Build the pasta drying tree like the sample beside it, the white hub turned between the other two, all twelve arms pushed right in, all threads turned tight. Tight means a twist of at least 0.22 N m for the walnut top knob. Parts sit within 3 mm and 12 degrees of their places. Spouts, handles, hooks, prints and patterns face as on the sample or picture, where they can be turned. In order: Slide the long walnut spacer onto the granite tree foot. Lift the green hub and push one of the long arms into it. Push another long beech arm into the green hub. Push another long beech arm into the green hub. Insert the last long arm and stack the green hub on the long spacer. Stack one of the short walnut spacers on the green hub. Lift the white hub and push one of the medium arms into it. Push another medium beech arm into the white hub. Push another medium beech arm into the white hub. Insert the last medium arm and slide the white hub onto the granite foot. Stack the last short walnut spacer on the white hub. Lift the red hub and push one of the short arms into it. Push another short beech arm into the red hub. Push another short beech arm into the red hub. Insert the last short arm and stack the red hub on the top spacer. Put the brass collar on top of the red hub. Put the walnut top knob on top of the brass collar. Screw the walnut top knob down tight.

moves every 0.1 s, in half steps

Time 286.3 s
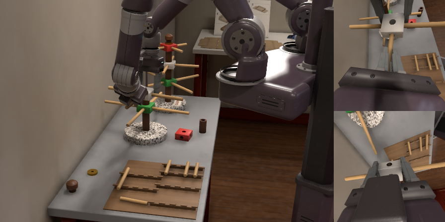C523 R485639603495600492593502464057e542539599 L476638579504566575588533466011e493534530

L511498516
L507496504500502500500
L503494495497500501523
L502494497
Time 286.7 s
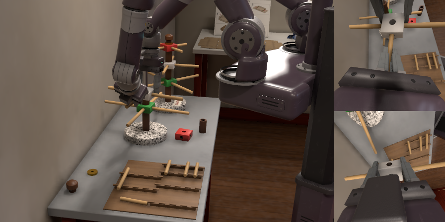C523 R484638602495599491593502464057e542539599 L476638578504567574588533466012e494533530

hold
hold
L504496498
L505488491
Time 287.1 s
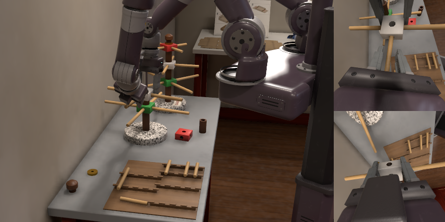C523 R484639601494599491593502464057e542539599 L476638578504567574588533466033e494533530

L506476483499500502500
L505456465492498505500
L504442451485494505500
L504446455485494505500
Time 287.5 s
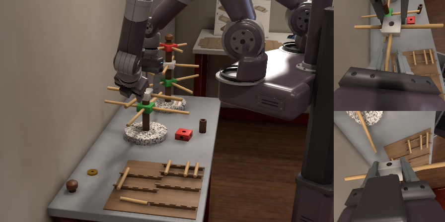C523 R484639601494599491593502464057e542539599 L476629571501571571588533466033e499523526

L504460467485496505500
L503480483
hold
hold
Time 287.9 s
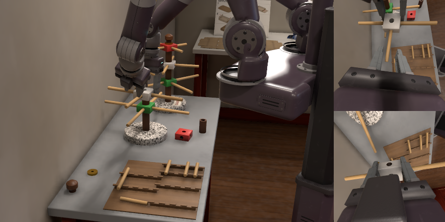C523 R484639601494599491593502464057e542539599 L476624566498575566588533465033e504517524

hold
hold
R504498500500482500500
R503498499502460501500 L504496500
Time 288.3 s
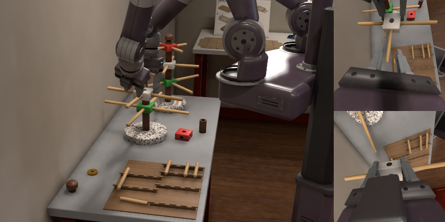C523 R484639601494599491594502465057e542539599 L476624566498575566588533465033e504517524

R500498500502430501500
R500498500503404499500
R501498498503394499500
R501498498500390500500 L505500503500500500490
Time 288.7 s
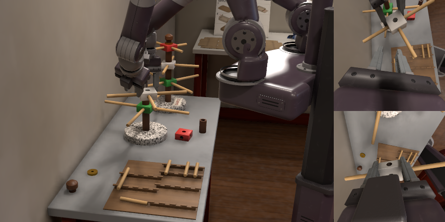C523 R483639601501600491595502532057e540542599 L476624566498575566588533465033e504517524

R501498498498390499500e483512497 L514506516501500494500e501502503
R501498498498396499500 L524514534505502484500
R503498499497420501500 L535526554509504477500
R503500499497446501500 L538538564510506473500
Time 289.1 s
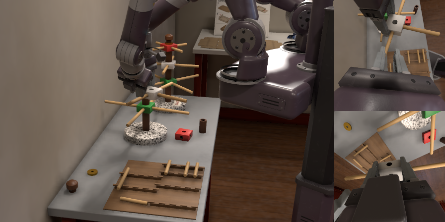C523 R483639601507600493553502585057e537544598 L479627571505573568590527465023e501521528

R503498499498472499500 L527544552506504483500
Re494498501 L512546533504502493500e466546528
L505534515
R506498499500500500500 L501520506500500500476
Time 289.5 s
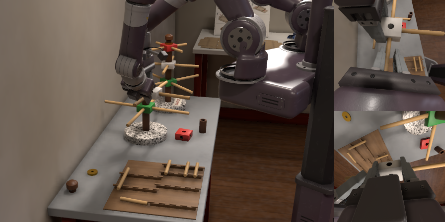C523 R483639601509599494537503593057e536544598 L484637581515569570591518463023e495531534

hold
R502496501
hold
hold
hold
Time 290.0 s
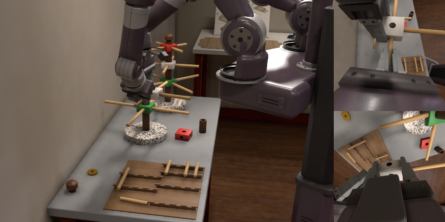C523 R483639600509599494537502593057e536544598 L483638582514569571592518464010e494531535

R502496501500500500515
L506500499
Re496492502
hold
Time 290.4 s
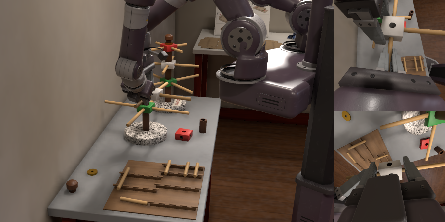C523 R483639601509599494537502593072e536544598 L484639581515570570591518463010e494532535

R504494500501500503500
R503484499504500509500
R504472500510500518500
R510462499515502526500
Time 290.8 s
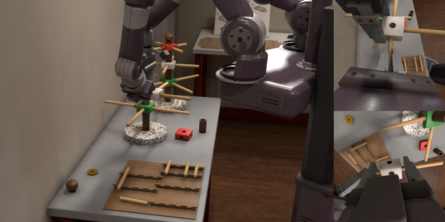C523 R483636601502600498536501593072e538538596 L483639581515570570591517463010e494532535

R520466494516502531500
R532478489515500533500
R540488489513500532500
R540492489513500532500
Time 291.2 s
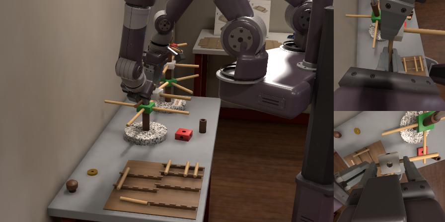C523 R489631599478597509537499593072e548523592 L484638581515570570591518463010e494532535

R533496488511500528500 L502498501
R527502486507500523500
R519510493504500517500
R514514497504500512500
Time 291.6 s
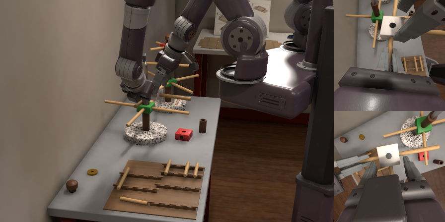C523 R494632596462591515537500593072e558523588 L483638581515570570591518463010e494532535

R510516499505500510500
R507516500505500510500
R506518501504500509500
R503520502502500508500
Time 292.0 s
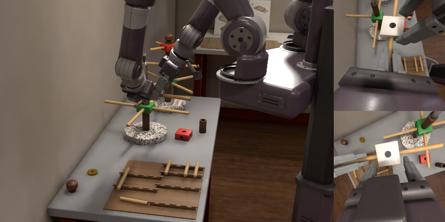C523 R495635596455587518537500593072e565531588 L483638581515570570591518463010e494532535

R499518502
R496512502e492514502
R498508503e492506502
Re496504502
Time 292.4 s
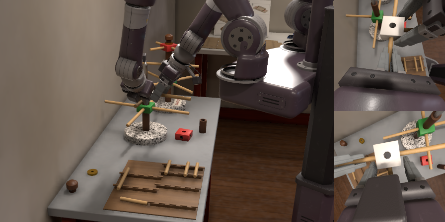C523 R494639597453587518537500593072e564535588 L483638581515570570591518464010e494532535

hold
R503496499502500501460
R503498499502500501460
R503498502500500500460
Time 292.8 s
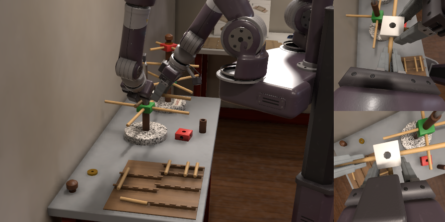C523 R494639596453586519537500593057e565535587 L483638581514570570591518464010e494532535

R503498502500500500490
R502498501500500500490
R503498499500500500490
hold
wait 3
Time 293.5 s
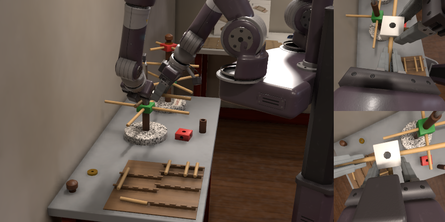C523 R494639596453586518537500593057e565535588 L483638581515570570591518464010e494532535

L503498499502500501523
hold
hold
hold
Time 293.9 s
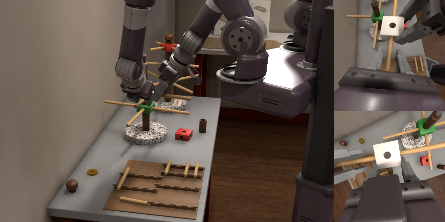C523 R494639596453586519537500593057e564535588 L483638581514569571591518464033e494532535

L502492497
L502482489
L498462473
L494440452
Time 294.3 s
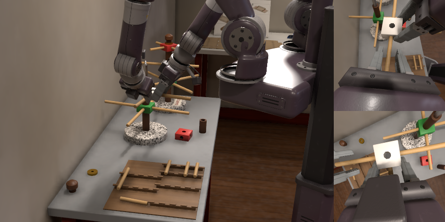C523 R494639597453586518537500593057e564535588 L483633577514569571591518464033e495528532

L494436445
L496448453
L499468471
L499486490
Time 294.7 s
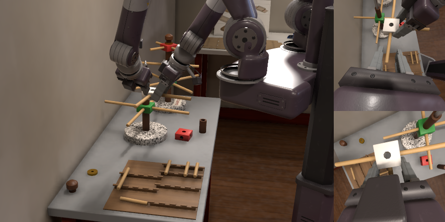C523 R494639596453586519537500593057e564535588 L481624568514569571591518464033e499519524

hold
hold
hold
L506496499
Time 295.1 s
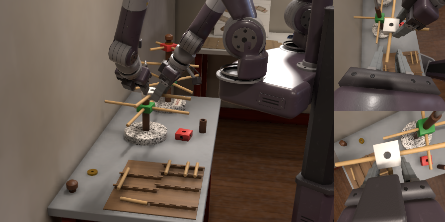C523 R494639597453586518537500593057e564535588 L481624568514569571591518464033e499519524

R507498500504498500500
R512498500515494498500
R520496498527490491500 L499510497498498499500
R530498497538486484500 L495532492499496497500
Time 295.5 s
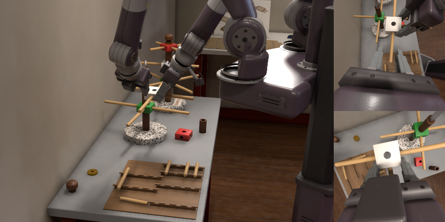C523 R497639596456585528531485594057e565535585 L481625568514570570592517465033e498520524

R532498498542484477500 L487564483499494494500
R529498499539484468500 L479598473497490493500
R525500501530486462500 L473620467498486492490
R521502504522486457500 L473630464496486491500
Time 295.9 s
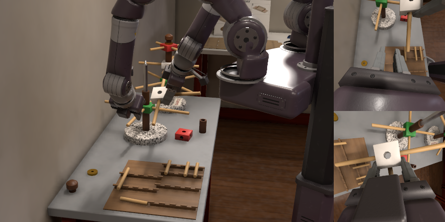C523 R501639596470584545515458589057e559534578 L477644563514569571595512470024e488537521

R519502507512484454500 L474630465495486492500
R516500508503482453500 L474630465495486492500
R514500508493480454500 L476628466495486492500
R508502510483476455500 L478626467495486492500
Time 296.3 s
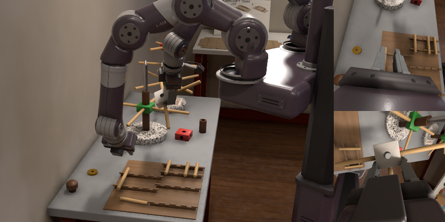C523 R504639598497590543483457589057e551534579 L470676555513570571598503480023e480564516

R503502511474472458500 L481604474496488495500
R498502511465468462500 L489570484497492498500
R493500512457464471500 L495536492
R488498516452462482500 L499514497
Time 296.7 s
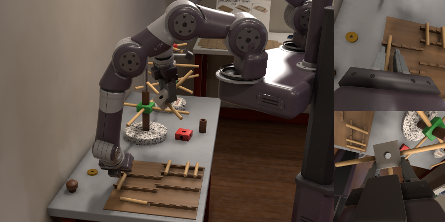C523 R503640600513597518454490588057e545534588 L468689552511570570599500484023e480581513

R482498517448458493500
R477498519446456504500
R471496520447456517500
R466494521452456529500
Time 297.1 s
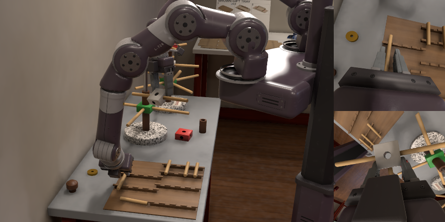C523 R497640604507598483427517567057e543536602 L468689552511571570599501484023e480582513

R464494525455458538500
R462494528459460547500
R467494527469466547500
R476494520481476538500
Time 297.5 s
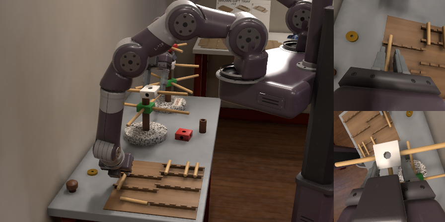C523 R489639610486589457409505540057e546541615 L468689552511571570599501484023e480581513

R486494510490488524500
R498496503
hold
hold
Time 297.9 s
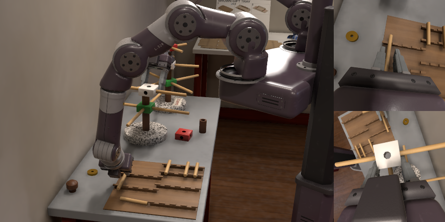C523 R488638610481587454407499537057e547542617 L468689552511571570599501484023e480582512

hold
hold
L503506502
L503516502
L503526499
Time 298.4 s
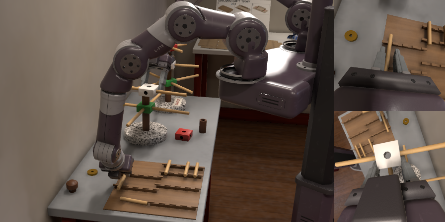C523 R488638610481587454407499537057e547542617 L468691552511571570599501484023e480583513

L503532499
L503526499
L503516499
hold
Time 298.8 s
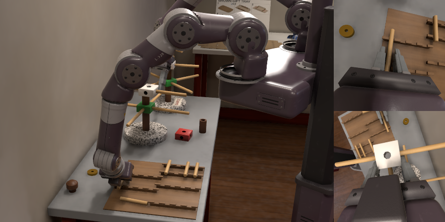C523 R488638610481587454407500537057e547542617 L468697552511571570599501484023e481590513

L502500501
hold
L503498499500500500476
hold
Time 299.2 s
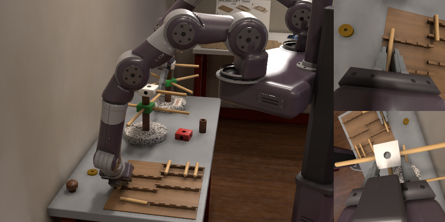C523 R488638610481587454407500537057e547542617 L468697552511571570599501484011e481590513

hold
hold
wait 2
L502482501
L503460502
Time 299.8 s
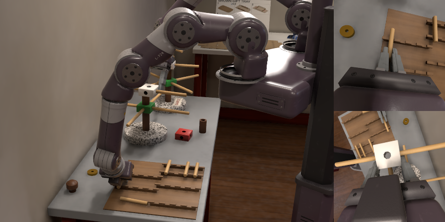C523 R488638610481587454407500537057e547542617 L468695552511571570599501484010e481589513

L505430508502502501500
L507406516501506503500
L510386530501510506500
L513376541505514508500
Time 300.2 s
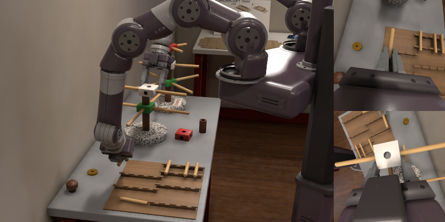C523 R488638610481587454407500537057e547542617 L469674556511571569598505480010e480569515

L517372545506516509500
L517370548505516510500
L517370548505516510500
L519374549506516509500
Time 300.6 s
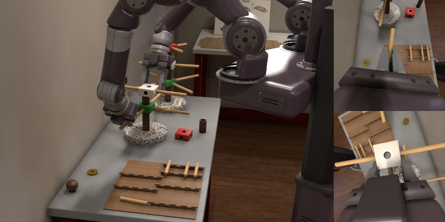C523 R488638610481587454407500537057e547542617 L472648566513570570594513470010e485544523

L520398552506514506500
L521426553504512505500
L518460547
L515484533
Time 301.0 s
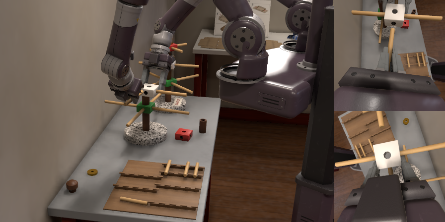C523 R488638610481587454407500537057e546542617 L475635576515569570592516464010e492531529

L508496517
hold
R503498499
hold
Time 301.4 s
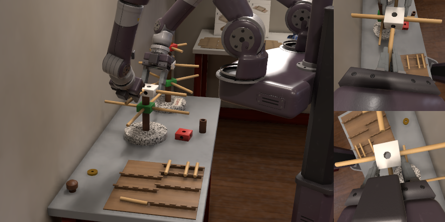C523 R488638610481587454407500537057e547542617 L476635577515569571592516464010e492530530

hold
L504504505
L506512509
L505516510
L505514510
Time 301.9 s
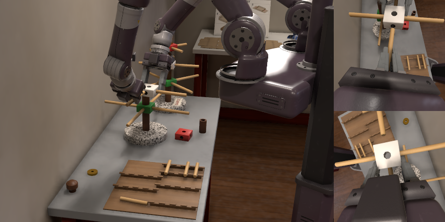C523 R488639610481587454407500537057e546542617 L476637579516569571592516464010e492533532

L507508511
L509502512
L508498514
L508498514
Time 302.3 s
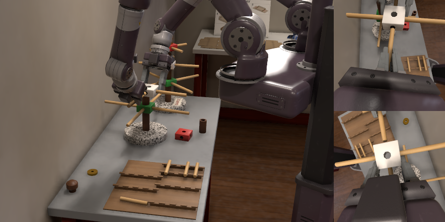C523 R488639610481587454407500537057e547542617 L477639582515569571592516464010e492534534

L511500521503500499500
L513500525507500497500
L510498518
L507498511
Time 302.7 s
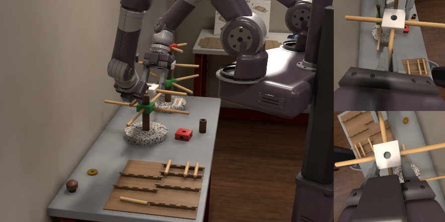C523 R488638611481587454407499537057e547542617 L478639585516568572592516465010e492535536

hold
hold
L506498509
L509498512
L510498518
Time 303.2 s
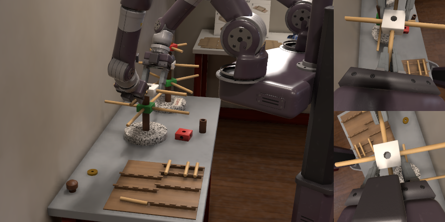C523 R488638611481587454407499538057e547542617 L479639586516568572592516465010e492535536

L512498522
L515496526
L515496528
hold
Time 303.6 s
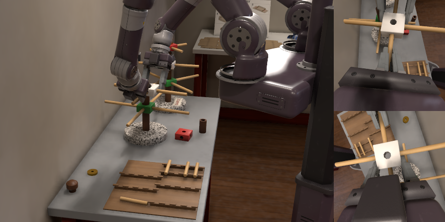C523 R488638612481587455407499537057e547542618 L480639589515568572592516465011e494534539

hold
L505496503502502501500
L501496494499502502523
L501496494497502501500
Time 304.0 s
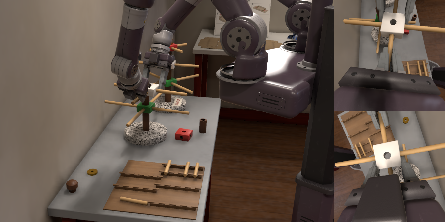C523 R488638611481587454407499537057e547542617 L480639588515569571592517464012e494534538

hold
hold
L503498499
L503488492
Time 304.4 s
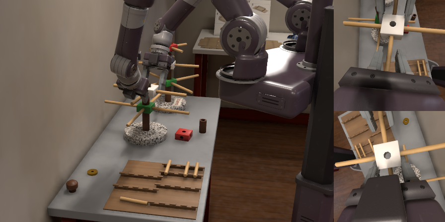C523 R488639610481587454407500537057e546542617 L480638588516570570592516464033e494533539

L500474481
L495452462
L493436446
L495440450
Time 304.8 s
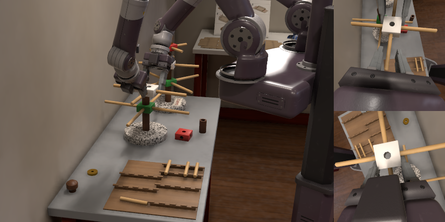C523 R488639611481587454407500537057e546542617 L478629581515569570592517464033e496525532

L497458463
L497478482
L500492496
hold
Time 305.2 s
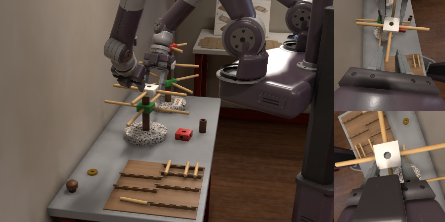C523 R488639610481587454407500537057e546543617 L477624576515569570592516464033e498521528

hold
hold
L510506487498502499500
R503494502 L517518476497504498500
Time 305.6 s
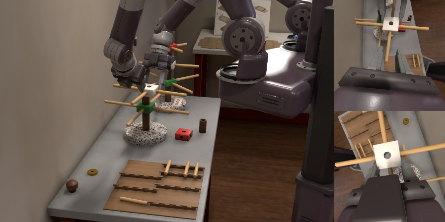C523 R488639610481587454407499537057e546542617 L478625575516570570592516463033e498521528

R503478511500506500500 L528534459493508496500
R500458523500514500500 L536542449490512496500
R497428547500528500500 L532536456492510497500
R496404571500540500500 L524526468495506497500
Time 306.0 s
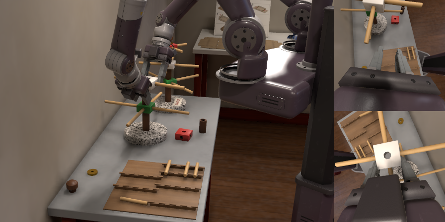C523 R487630616476587457412499548057e550536619 L484633565523572565589511456033e495525524

R496402589500552500500 L514512485497504498500
R496416601500560500500
R498446607502562501500
R496476601502558501500
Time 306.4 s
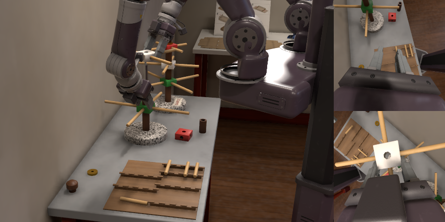C523 R486614634461587468435499576057e558525623 L485634564525573564589510455033e494527524

R497502569502540501500
R500514535502520501500
R503512511500508500500
L504498498
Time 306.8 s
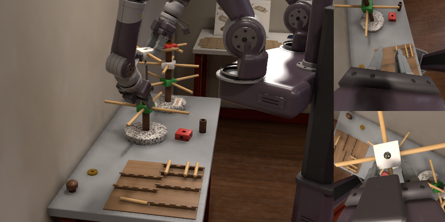C523 R485615647455587479456499590057e559526626 L485634564525573564589510455033e494526524

L504498498
R503498499
hold
hold
